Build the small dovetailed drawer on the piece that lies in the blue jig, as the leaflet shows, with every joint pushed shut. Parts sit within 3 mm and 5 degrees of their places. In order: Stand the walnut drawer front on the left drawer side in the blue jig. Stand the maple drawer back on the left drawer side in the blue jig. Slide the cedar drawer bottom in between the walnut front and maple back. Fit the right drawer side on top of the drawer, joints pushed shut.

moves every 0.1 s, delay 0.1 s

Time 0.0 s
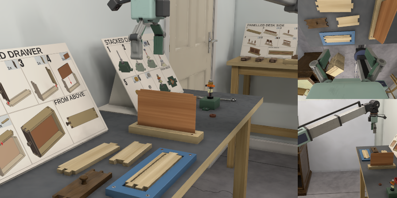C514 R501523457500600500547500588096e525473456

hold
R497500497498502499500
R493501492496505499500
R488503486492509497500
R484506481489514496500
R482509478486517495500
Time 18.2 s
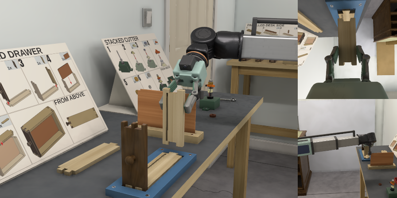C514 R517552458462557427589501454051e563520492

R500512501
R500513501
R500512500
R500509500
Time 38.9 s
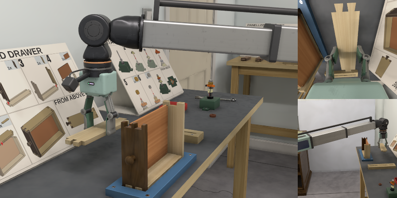C514 R473562453500600500413499549051e497509453

R540450476
R542453475500499500500
R544454474
R545457475500498499500
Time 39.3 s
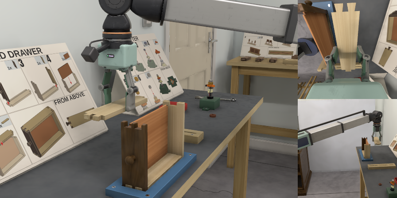C514 R485546446499600500412499548051e509495446

R547469473
R546484473
R537502478499499500500
R526513485
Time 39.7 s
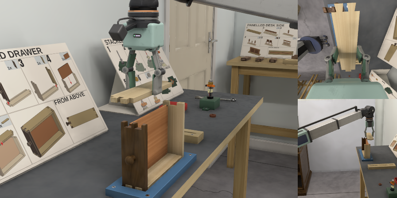C514 R500537437500600501412500547051e523485439

R513514492
R505510496
hold
hold
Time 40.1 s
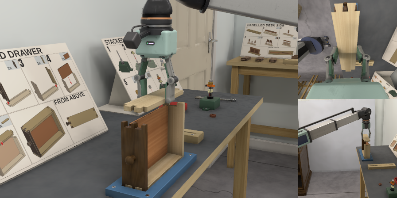C514 R505541434500600500411500546051e530488436

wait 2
R500505500
R500510500501499500500
R500513500
R500513500
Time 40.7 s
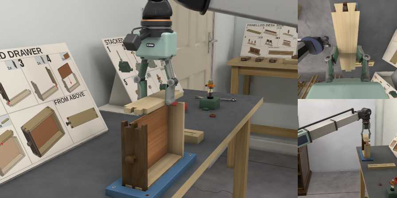C514 R505543434500600500411500546051e530491435

R501511500
R500509500
R500508500
R500508500
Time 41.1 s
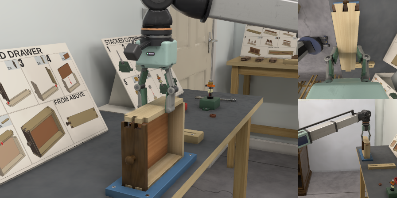C514 R505546434500600500411499545051e530493435

R500509500
R500508500
R500506500
hold
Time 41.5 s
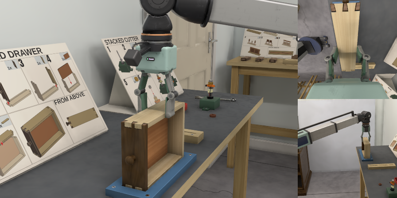C514 R505548434499600500411499545051e530495435

hold
R500502500
R500501500500500500521
hold
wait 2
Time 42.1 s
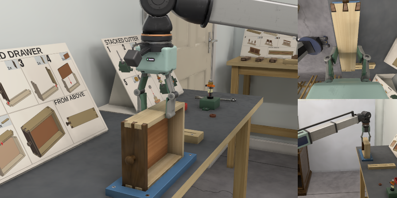C514 R505549434500600500411499546061e530496435

R500498500
R500494500
R500486500
R500474500
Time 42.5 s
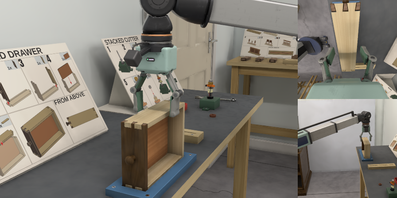C514 R505548434499600500411499546072e530495435

R500462500
R500454500
R500453500
R500460500
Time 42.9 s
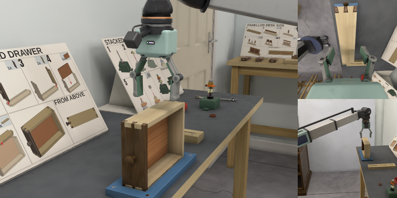C514 R505538434499600500411499546072e530486435

R500469500
R500480500
hold
hold
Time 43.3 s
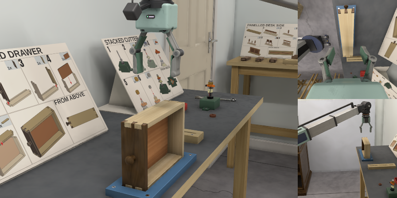C514 R505526434499600500411499546072e529476435

hold
hold
hold
hold
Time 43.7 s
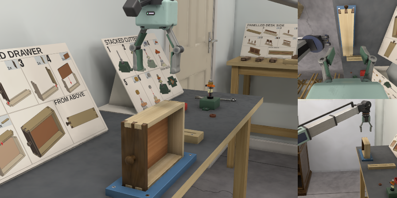C514 R505526434499600500411499546072e529476435

hold
hold
hold
hold
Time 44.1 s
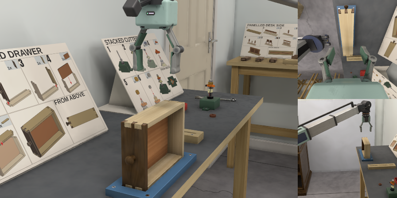C514 R505526434499600500411499546072e529476435

done
